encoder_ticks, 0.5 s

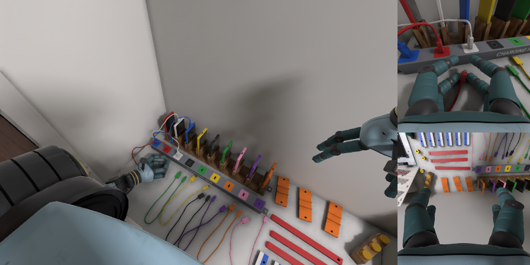R joints 94 36 -80 102 -84 101 157, 453 -109 427, 0 0 -100, 0 100 0, 112, tips 19 -66 131, 19 66 131, -19 66 131, -19 -66 131. L joints -21 20 16 59 141 -45 -42, 380 416 28, 93 -21 -32, -22 -98 0, 17, tips 19 17 131, 19 -16 131, -19 -14 130, -19 13 129. Torso joints 878. Base. Camera 115 45 772, 52 36 -78, 57 -82 0
3117,2453,1133,3205,1088,3197,3833,112,19,-66,131,19,66,131,-19,66,131,-19,-66,131,1811,2275,2228,2722,3651,1541,1573,17,19,17,131,19,-16,131,-19,-14,130,-19,13,129,878,0,0,2048

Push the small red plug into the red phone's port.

3117,2453,1133,3205,1088,3197,3833,112,19,-66,131,19,66,131,-19,66,131,-19,-66,131,1875,2346,2185,2602,3623,1412,1577,17,19,17,131,19,-17,131,-19,-17,131,-19,17,131,878,0,0,2048
